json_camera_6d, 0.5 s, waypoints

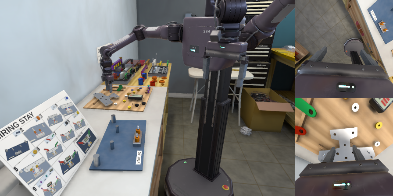R -289 -62 1456, 2 92 39, 54 32 -78, 56. L 248 -64 641, 2 92 39, -67 -28 69, 110. Base. Camera 1441, -2 -92 -39
{"right": {"position": [-0.289, -0.062, 1.456], "rotation": [0.839, -0.224, 0.496, 0.544, 0.316, -0.777], "gripper": 0.056}, "left": {"position": [0.248, -0.064, 0.641], "rotation": [-0.741, 0.272, -0.614, -0.672, -0.276, 0.688], "gripper": 0.110}, "base": [0.000, 0.000, 0.000]}

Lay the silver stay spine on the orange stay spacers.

{"right": {"position": [-0.288, -0.016, 1.471], "rotation": [0.839, -0.224, 0.495, 0.543, 0.317, -0.778], "gripper": 0.056}, "left": {"position": [0.248, -0.064, 0.641], "rotation": [-0.741, 0.271, -0.615, -0.671, -0.277, 0.687], "gripper": 0.110}, "base": [0.000, 0.000, 0.000]}
